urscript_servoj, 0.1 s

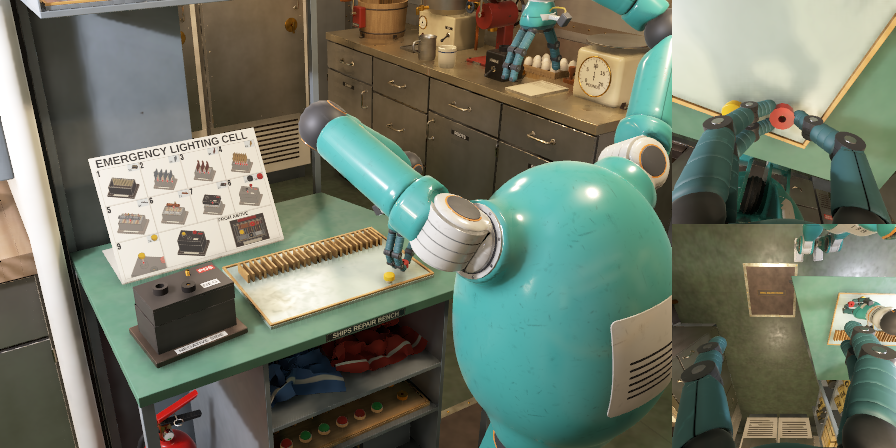R joints 155 80 -103 92 135 -115 -44, 328 -271 457, 0 0 -100, 0 100 0, 126, tips 0 -75 146, 12 74 147, -12 74 147. L joints 117 38 -110 108 -74 56 11, 386 35 37, -1 0 -100, 31 -95 0, 17, tips 0 17 145, 12 -17 147, -12 -17 146. Torso joints 481. Base. Camera -717 938 843, 75 -49 -45, -55 -83 -1
servoj([2.7102, 1.3892, -1.7960, 1.6002, 2.3562, -2.0042, -0.7607]) # right
rq_move(0) # right
set_thumb([0.000, -0.075, 0.146]) # right
set_index([0.012, 0.074, 0.147]) # right
set_middle([-0.012, 0.074, 0.147]) # right
servoj([2.0375, 0.6684, -1.9121, 1.8817, -1.2942, 0.9843, 0.1900]) # left
rq_move(220) # left
set_thumb([0.000, 0.017, 0.145]) # left
set_index([0.012, -0.017, 0.147]) # left
set_middle([-0.012, -0.017, 0.146]) # left
set_torso([0.481])
set_base([0.000, 0.000, 0.0000])

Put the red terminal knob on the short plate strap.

servoj([2.7093, 1.3889, -1.7964, 1.5998, 2.3560, -2.0037, -0.7613]) # right
servoj([2.0432, 0.6735, -1.9063, 1.8825, -1.2858, 0.9921, 0.1849]) # left
rq_move(250) # left
set_thumb([0.000, 0.005, 0.140]) # left
set_index([0.012, -0.007, 0.143]) # left
set_middle([-0.012, -0.009, 0.143]) # left
set_base([0.000, 0.000, -0.0001])
